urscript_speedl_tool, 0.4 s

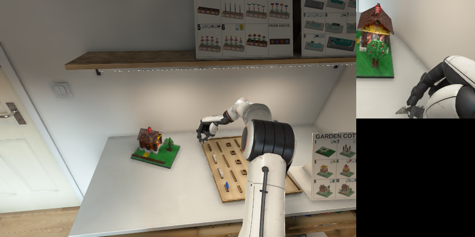R 152 621 722, -20 97 -17, -65 -1 76, 0, tips 22 71 172, 31 87 175, 7 49 112, -13 47 96, -28 49 86. Base. Camera 705, 0 54 84, 100 0 0

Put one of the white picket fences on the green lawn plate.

speedl(in_tool([0.059, 0.019, -0.002, 0.21, -0.05, 0.68]), a=5)
rq_move(255)
set_thumb([0.000, 0.000, 0.000])
set_index([0.000, 0.000, 0.000])
set_middle([0.000, 0.000, 0.000])
set_ring([0.000, 0.000, 0.000])
set_little([0.000, 0.000, 0.000])
set_base([0.000, 0.000, 0.000])
